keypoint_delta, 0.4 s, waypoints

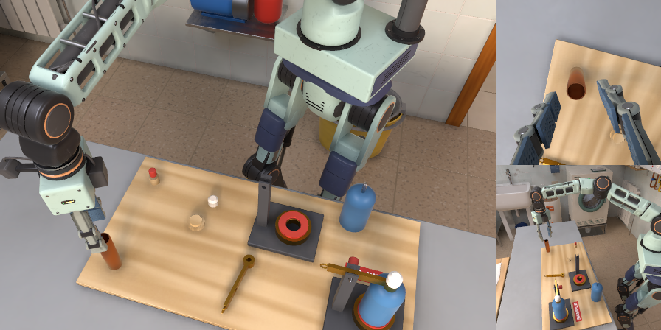R -258 678 391, 0 100 1, -23 0 97, 52. Camera 1687, 0 79 61, 100 0 0

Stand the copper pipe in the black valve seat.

R501555497500501501500501501
